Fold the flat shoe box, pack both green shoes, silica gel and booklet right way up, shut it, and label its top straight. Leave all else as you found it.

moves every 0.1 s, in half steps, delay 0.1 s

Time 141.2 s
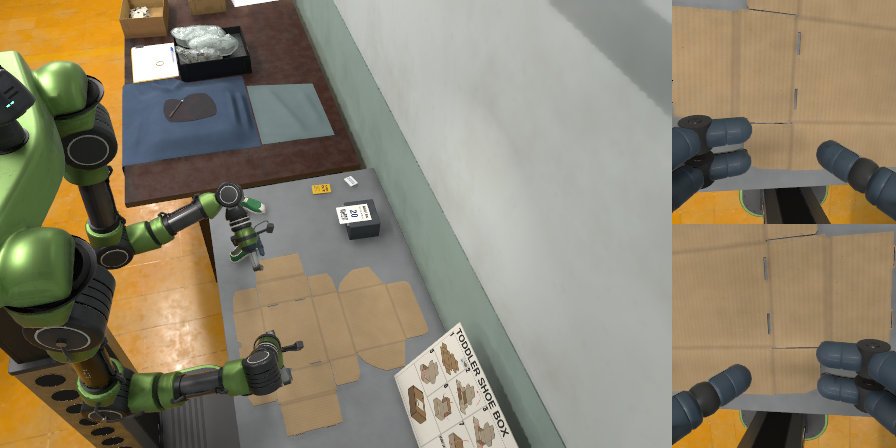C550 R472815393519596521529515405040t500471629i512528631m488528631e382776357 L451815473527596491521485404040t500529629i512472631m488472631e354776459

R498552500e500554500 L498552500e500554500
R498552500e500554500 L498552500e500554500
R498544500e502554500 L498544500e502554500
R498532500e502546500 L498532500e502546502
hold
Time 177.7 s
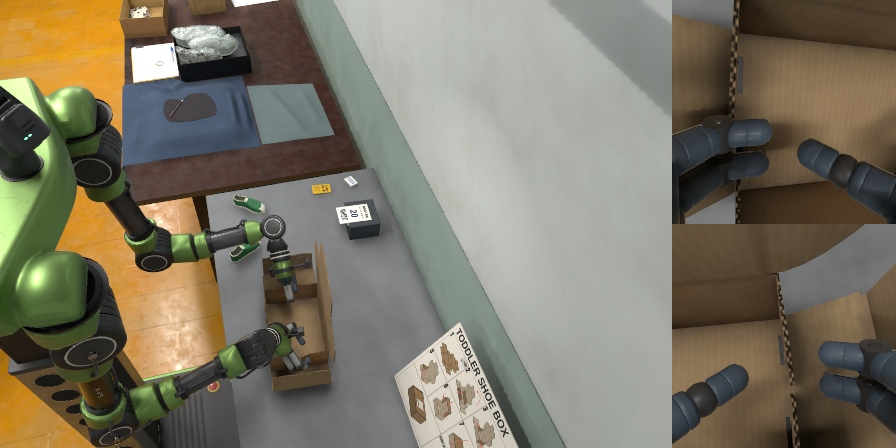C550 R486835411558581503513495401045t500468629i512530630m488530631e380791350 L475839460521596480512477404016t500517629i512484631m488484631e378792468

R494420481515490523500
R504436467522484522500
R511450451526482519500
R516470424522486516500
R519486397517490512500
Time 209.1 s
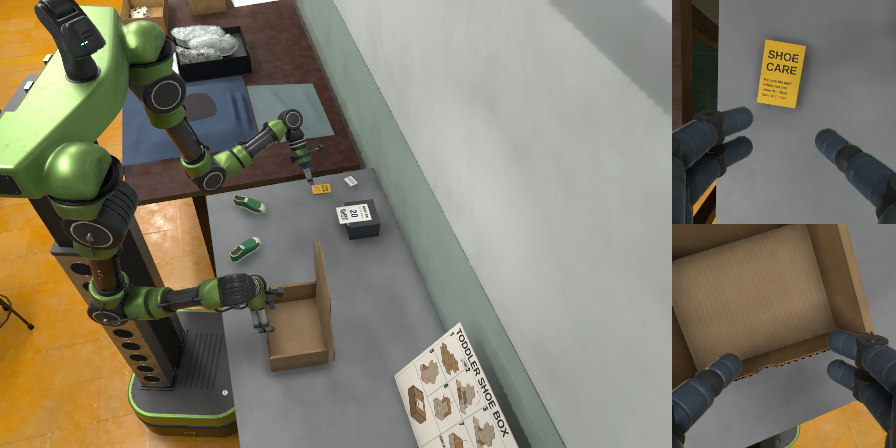C550 R461820433528596490494492401060t500461646i512538646m488538646e361789422 L485834588522597509523504403043t500531645i512470647m488471647e401790544

B506534479
B505525485
B503516491
hold
hold
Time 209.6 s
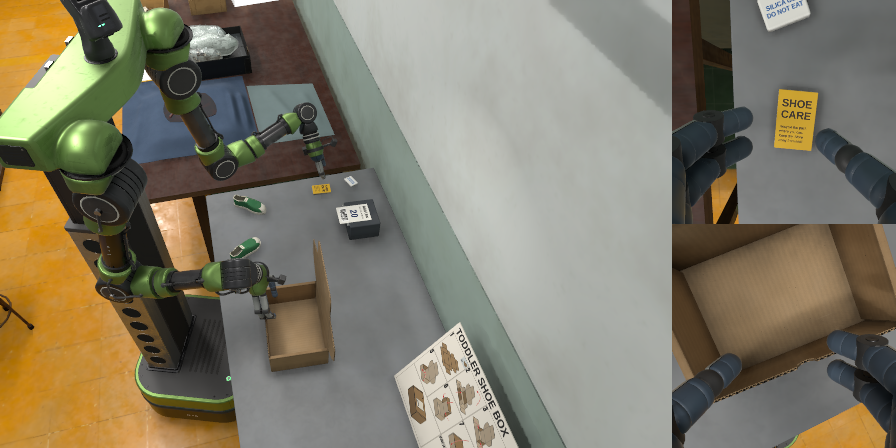C550 R461820441527596489488492401060t500461646i512538646m488538646e361789440 L495834595522597507517504401043t500531645i512470647m488471647e410790558

hold
hold
hold
hold
L500522496497500510500
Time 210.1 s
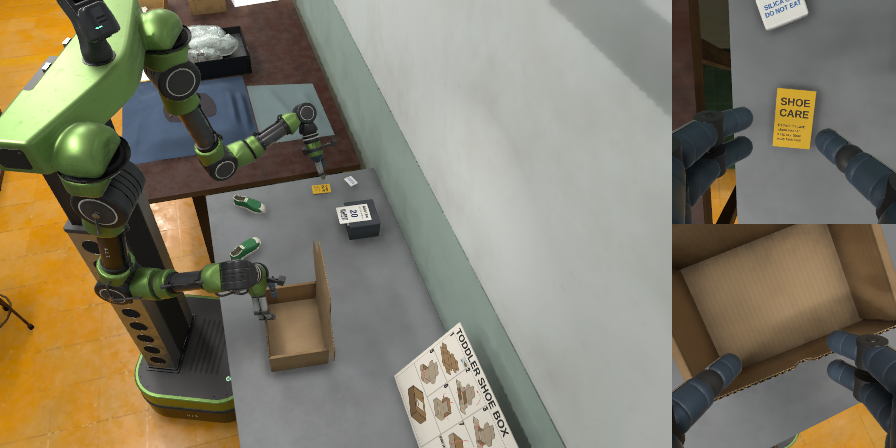C550 R461820441527596489488492401060t500461646i512538646m488538646e361789440 L495834594522597508517504402043t500531645i512470647m488471647e410790558

L499544490496500519500
L500562486493500527500
L502564486493500527500
L501546490494500521500
L499522494
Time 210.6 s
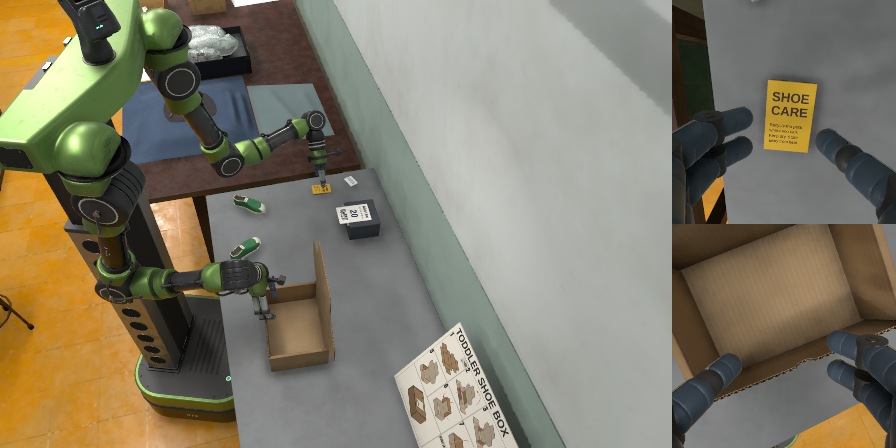C550 R461820441527596489488492401060t500461646i512538646m488538646e361789440 L495844593507600504516502401043t500531645i512470647m488471647e415789560

hold
L498498498
hold
hold
hold
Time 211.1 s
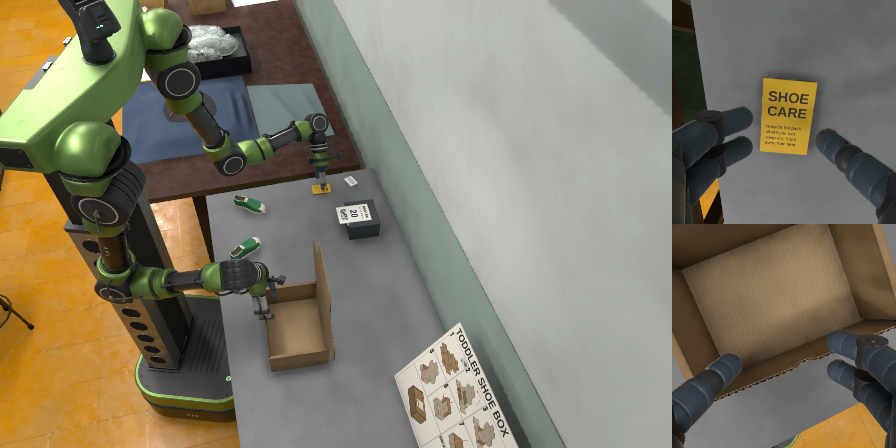C550 R461820441527596489488492401060t500461646i512538646m488538646e361789440 L495846592505600503516502401043t500531645i512470647m488471647e417788561

L500516498500500502500
L500530496501500506500
L498540496499500508500
L498536496499500508500
L498526498
hold
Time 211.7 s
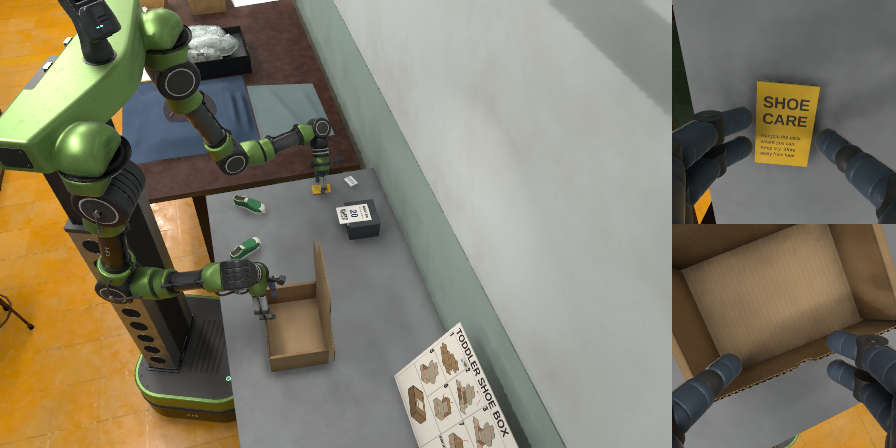C550 R461820441527596489488492401060t500461646i512538646m488538646e361789440 L495852592500600502516502401043t500531645i512470647m488471647e419788562

L498504500
hold
Lt500496500i500504500m500505500
Li500505500
Lt500496500i500505500m500505500
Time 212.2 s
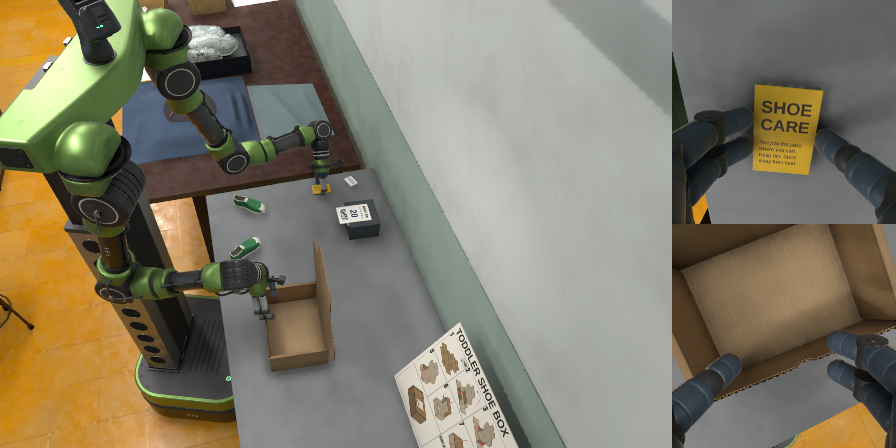C550 R461820441527596489488492401060t500461646i512538646m488538646e361789440 L495854592500600502516502401040t500529645i512472647m488472647e420787562

Lt500499500i500501500m500501500
Lt500496499i500503499m500504499
Lt500495499m500505499
Lt500494499i500504499
L498498498m500505499
Li500504499
L498498498t500495499i500504499m500505499
L498498500t500495499i500505500m500506499
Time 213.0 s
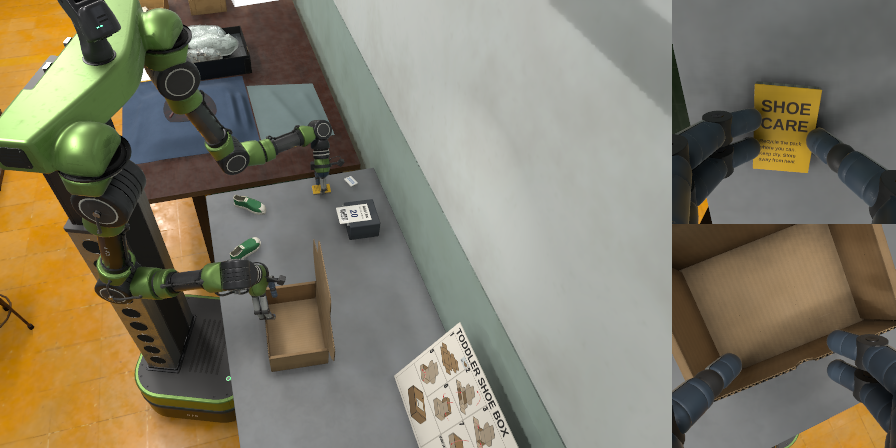C550 R461820441527596489488492401060t500461646i512538646m488538646e361789440 L495853592500600502516503401031t500524645i512476646m488477646e420787562

L498496500t500495499
L498494500t500495499i500505499m500506499
L498486498t500494498i500505498m500506498
L498476498t500493498i500506498m500507498
L498458498501500492500
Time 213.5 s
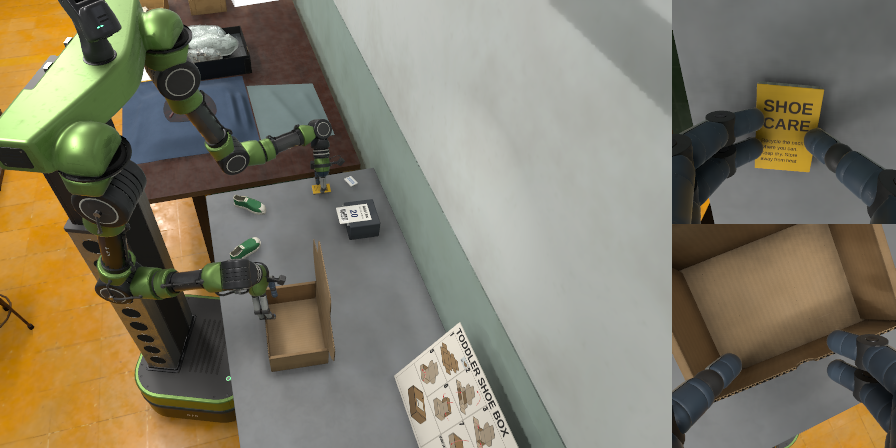C550 R461820441527596489488492401060t500461646i512538646m488538646e361789440 L495852592499600502516502401028t500523644i512478646m488478646e419788562

L498444498502500484500
L496436498504500479500
L496436498504500479500
L496454498502500486500
L496476498501500492500
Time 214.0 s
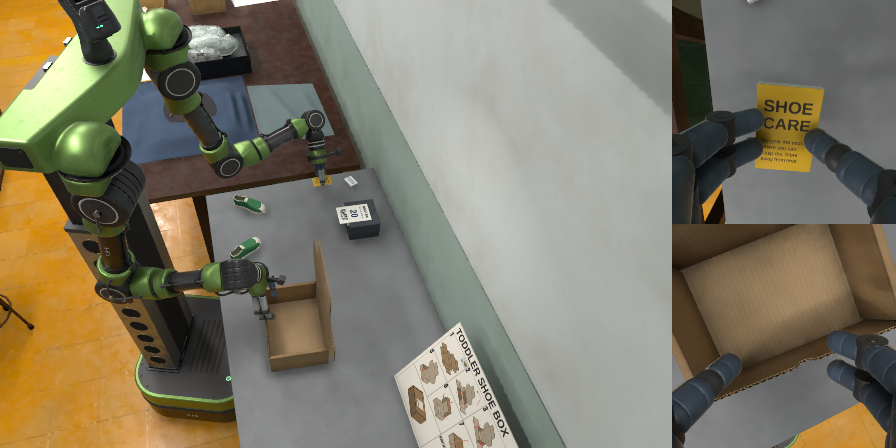C550 R461820441527596489488492401060t500461646i512538646m488538646e361789440 L495841592511599504517503401028t500523644i512478646m488478646e414789560

L498492500
hold
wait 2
L498498498
hold
hold
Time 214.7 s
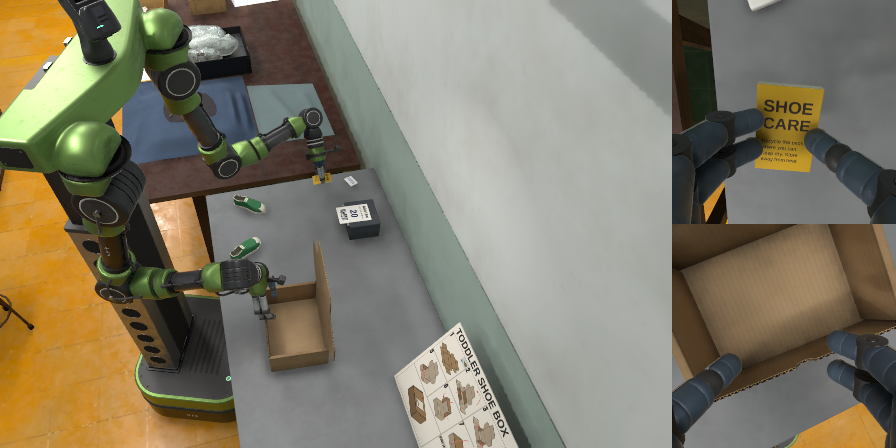C550 R461820441527596489488492401060t500461646i512538646m488538646e361789440 L495839592513599505517502401028t500523644i512478646m488478646e413790559

L498498498
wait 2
R493494454495500494500 L483492456
R488490409491500491500 L468484413
R484488375487500487500 L457480380
R483488363486502485500 L454478372
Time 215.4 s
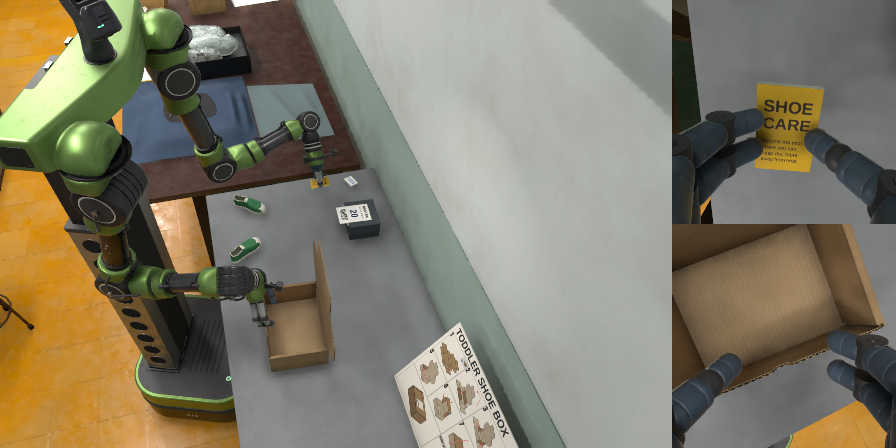C550 R461820435529595487488490401060t500461646i512538646m488538646e361789442 L493838586513599505517502401028t500523644i512478646m488478646e409791556

R485490361484502486500 L454478370
R485492363484502486500 L454480370
R485502365483500488500 L454480372
R484512373485500488500 L454480372
R488514411 L454478372
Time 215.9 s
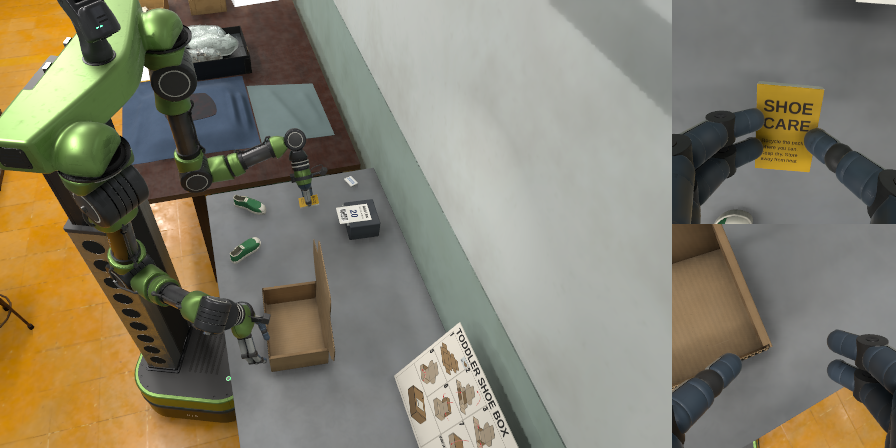C550 R458818406539589478486482403060t500461646i512538646m488538646e367790450 L483834558513599505517503401028t500523644i512478646m488478646e392792546

R493508453493502495500 L454478372
L454480372
L454480372
L454480372
L456480372
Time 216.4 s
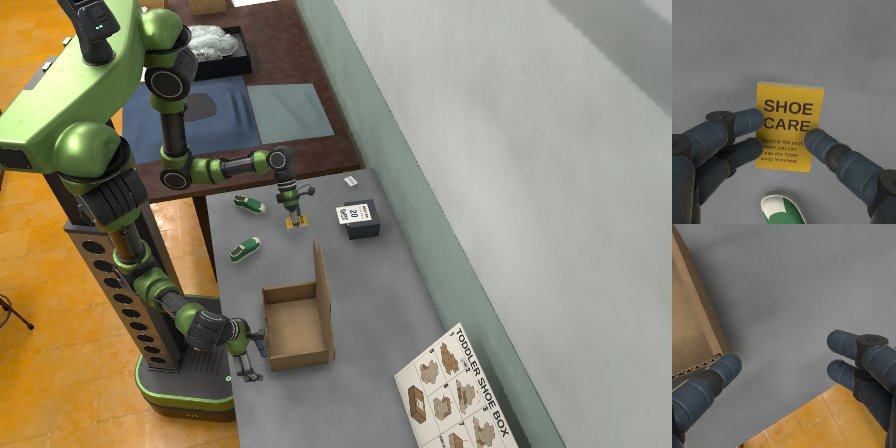C550 R457820395543587474485478404060t500461646i512538646m488538646e371790450 L473829528513599506517503401028t500523644i512478646m488478646e379791547

L460482372
L464484371
L473486368
L481490367
L493494366
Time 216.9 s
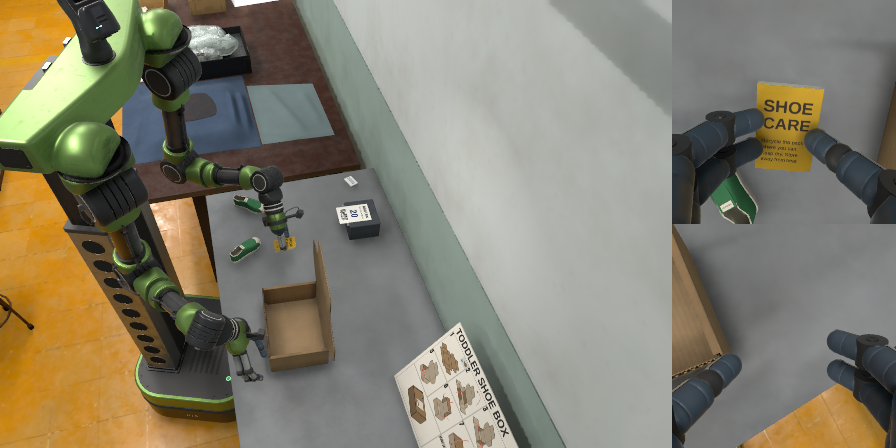C550 R457820395542587473485478404060t500461646i512538646m488538646e370790450 L465826501513599506517503401028t500523644i512478646m488478646e380791554

L501498365
L509498362
L511500362
L513500362
L513500364
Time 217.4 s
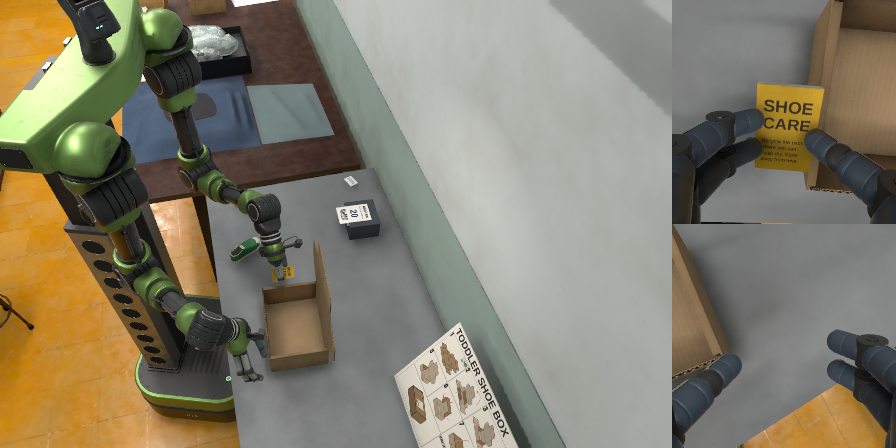C550 R457820395542587473485478404060t500461646i512538646m488538646e370790450 L466826472513599505517503401028t500523644i512478646m488478646e395792546

L513500364
L514502368
L513514382498498502500
L512530404498498504500
L509558439497500510500
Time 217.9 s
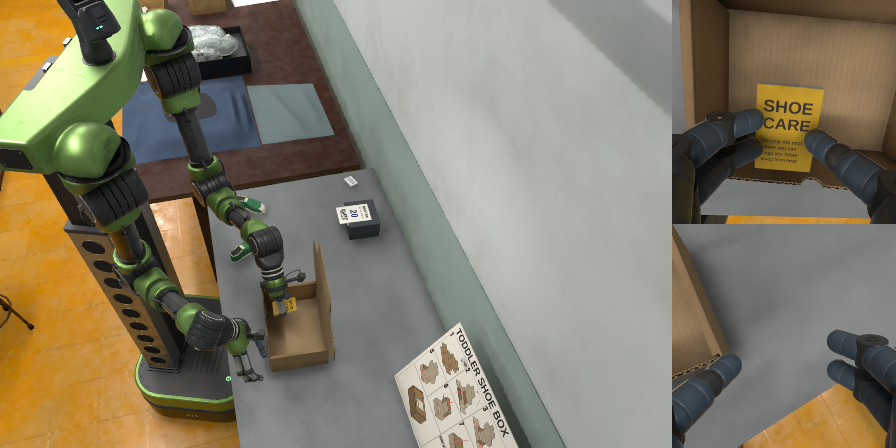C550 R457820394542587473485478404060t500461646i512538646m488538646e370790450 L470827444512599506517503402028t500523644i512478646m488478646e409789528

L509582471496500515500
R498498502 L510600495494500517500
L509604505494500517500
L505586506495500513500
L502562504
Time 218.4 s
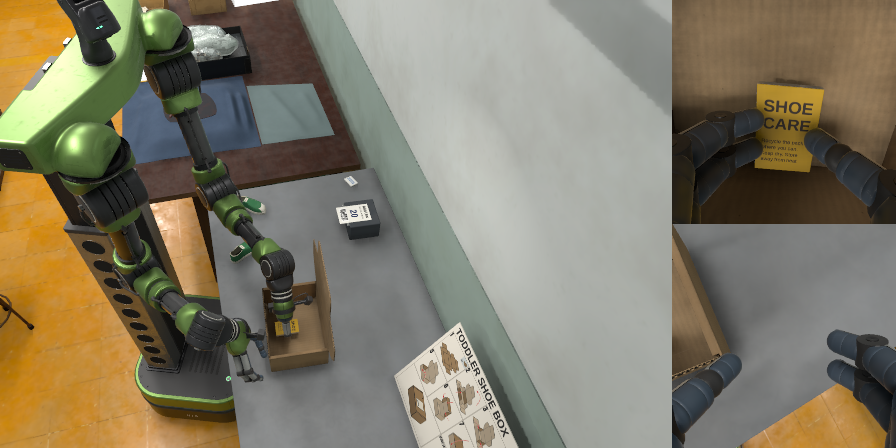C550 R457820394542587473485478404060t500461646i512538646m488538646e370790450 L471846438501600503517503401028t500523644i512478646m488478646e414787521

L500536502
hold
L498504502t500496499i500503499m500503499
Lt500502500i500497500m500497500
Lt500507501i500494500m500493500
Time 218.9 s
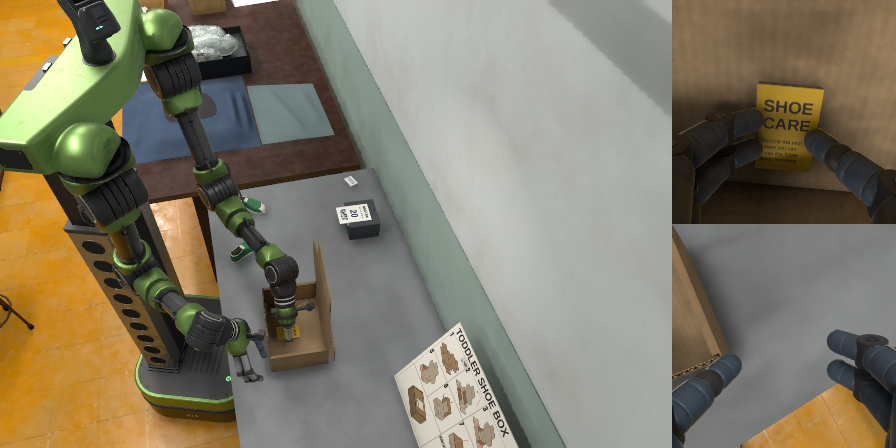C550 R457820394542587473485478404060t500461646i512538646m488538646e370790450 L472852438499600503517503402028t500523644i512478646m488478646e415786521

Lt500508501i500493500m500493500
Lt500506501i500495501
hold
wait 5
R498498504 L498500504
hold
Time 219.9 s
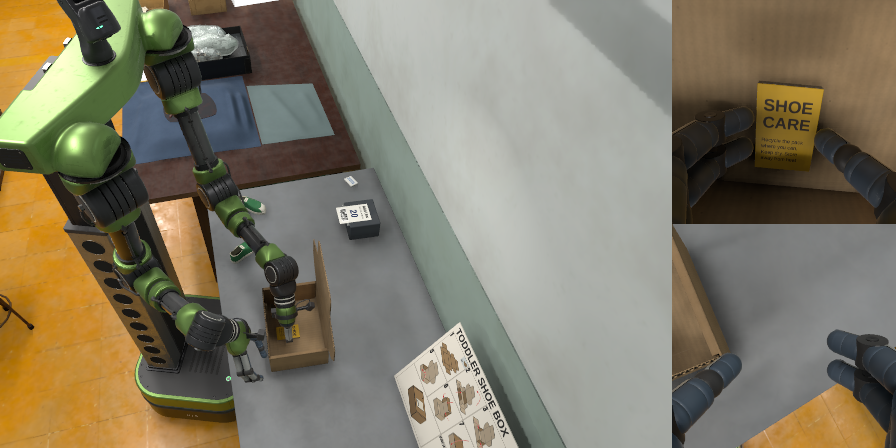C550 R457820394542587473485478404060t500461646i512538646m488538646e371790450 L472852438500600503517503401042t500530646i512471647m488471646e415786521

hold
L498498504
hold
hold
hold
L498480502
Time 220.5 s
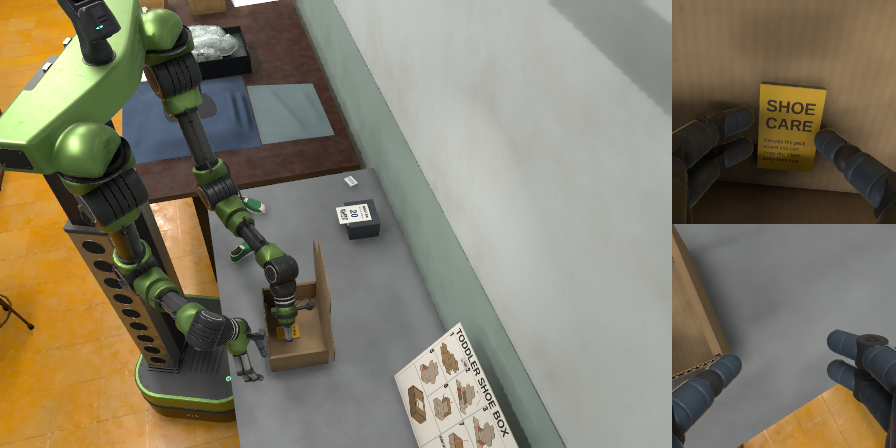C550 R457820395542587473485478404060t500461646i512538646m488538646e370790450 L472852438500600503517503401042t500530646i512471647m488471646e415786521

L498456500500500498500
L496422500501500492500
L490396501502500486500t500503500i500497500m500496500
L487384507504500479500
L486390520504498479500t500503500m500497500
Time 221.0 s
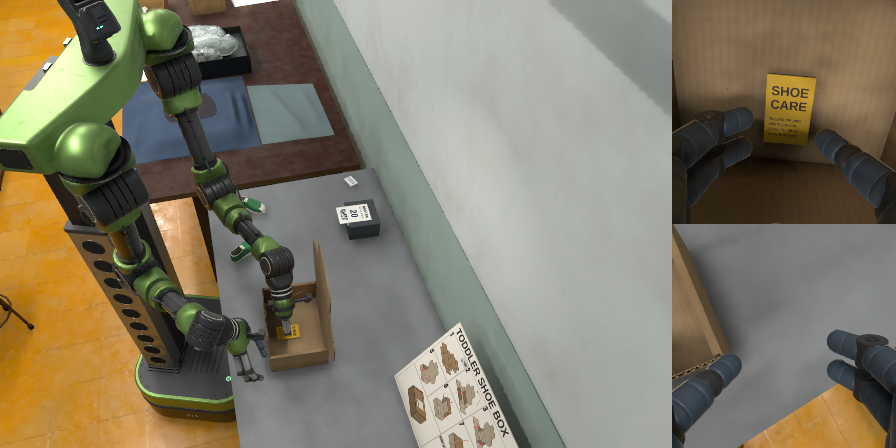C550 R457820395542587473485478404060t500461646i512538646m488538646e370790450 L471839438505600503517502401045t500531646i512470647m488469646e413787522

L486420556504496485500
L486452590503492492500
L483478623502490496500
L483490637502488498500
L483496643502488498500
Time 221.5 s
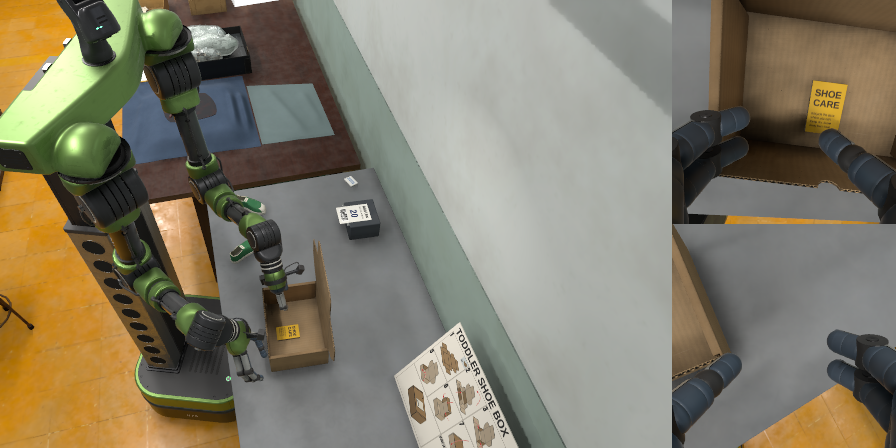C550 R457820394542587474485478404060t500461646i512538646m488538646e370790450 L469826451513599505521502402048t500533646i512468647m488468646e406790532

L483498643502488498500
L483498643502488498500
L485498640502488498500
L491498640502488498500
L501500637502488498500
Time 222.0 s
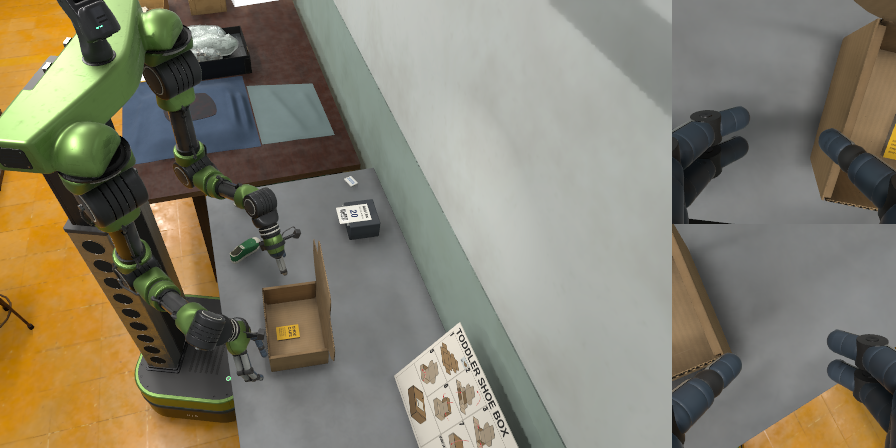C550 R457820395542587473485478404060t500461646i512538646m488538646e370790450 L465825484514599507530502405048t500533646i512468647m488468646e391792550

L515502635502488498500
L529504632504490500500
L544506628504490500500
L558508624504490498500
L566508624502490498500
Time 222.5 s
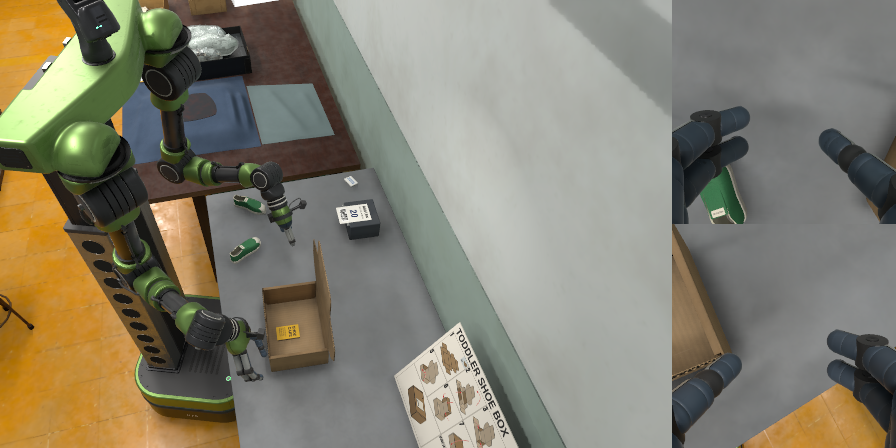C550 R457820395543587473485478404060t500461646i512538646m488538646e370790450 L471826512514599508538502407048t500533646i512468647m488468646e378790554

L572508623502490498500
L572510623502492498500
L572510623502492498500
L572510623502492498500
L572510623502490498500
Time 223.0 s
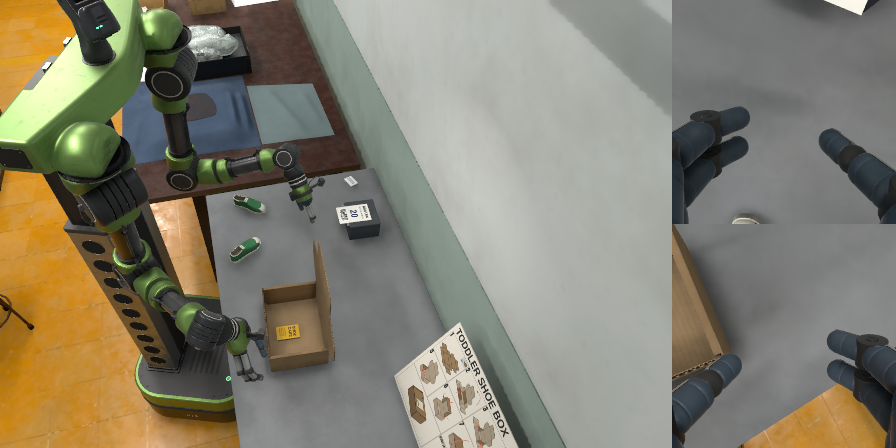C550 R457820395542587473485478404060t500461646i512538646m488538646e370790450 L486828538515598509544502410048t500533646i512468647m488468646e384792547

L572510623504490500500
L572508623504490500500
L570508623502490498500
L570508623502490498500
R498498500 L570508623502492498500
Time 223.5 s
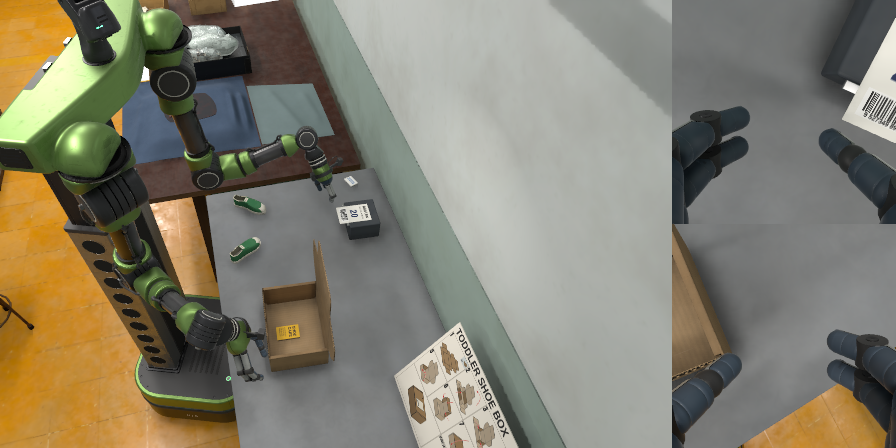C550 R457820395542587473485478404060t500461646i512538646m488538646e370790450 L502830565515598511550502413048t500533646i512468647m488468646e401792549

L570506623502492498500
L570508623502490498500
L570508621502490498500
L570508621502490498500
L565506616502492498500
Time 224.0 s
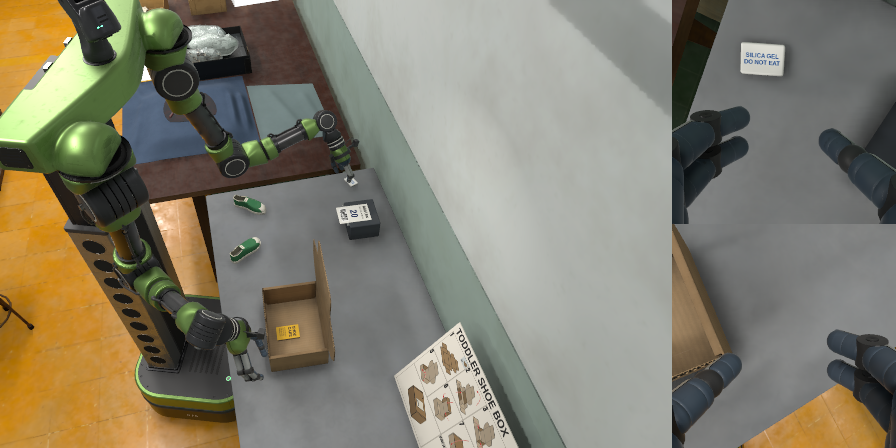C550 R457820395542587473485478404060t500461646i512538646m488538646e370790450 L517833591515598513556502417048t500533646i512468647m488468646e420788559

L545502582
L523500542
L505498511
hold
hold
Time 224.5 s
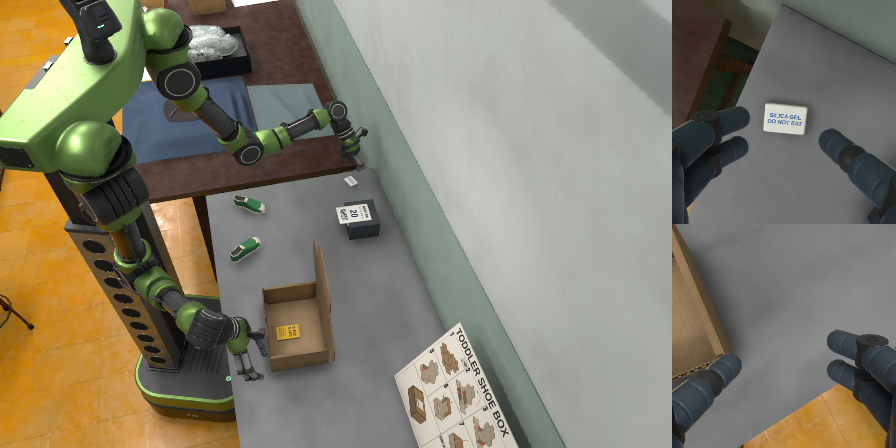C550 R457820395542587473485478404060t500461646i512538646m488538646e370790450 L525834604515598513558502419048t500533646i512468647m488468646e431782568

hold
hold
hold
L500498496
hold
hold
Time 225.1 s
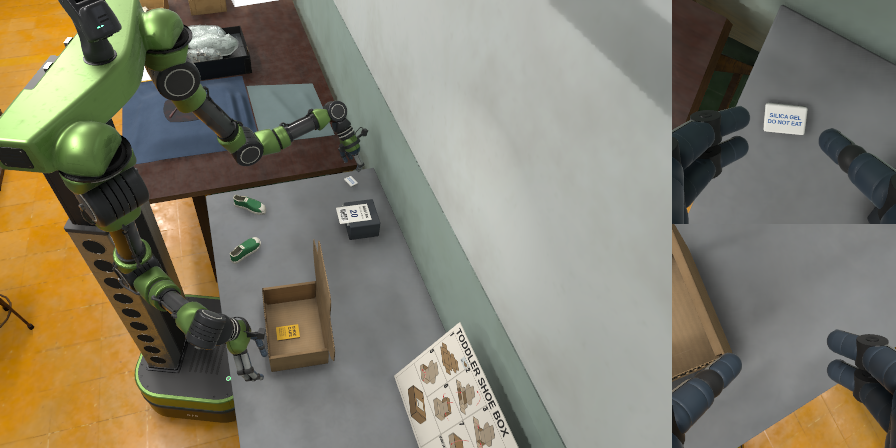C550 R457820395542587473485478404060t500461646i512538646m488538646e370790450 L525834604516598514558502419048t500533646i512468647m488468646e431782568

hold
hold
L496530498495500509500
L496562496488500517500
L496582496485502524500
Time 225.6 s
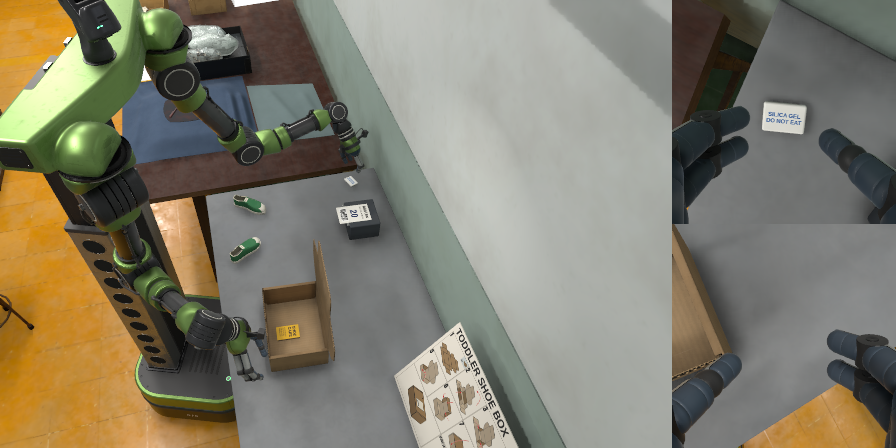C550 R457820395542587473485478404060t500461646i512538646m488538646e370790450 L525836604513598512558502419048t500533646i512468647m488468646e431782568

L496584496485502524500
L496572496488502517500
L498556498491500511500
L498534498
L498514498498500502500
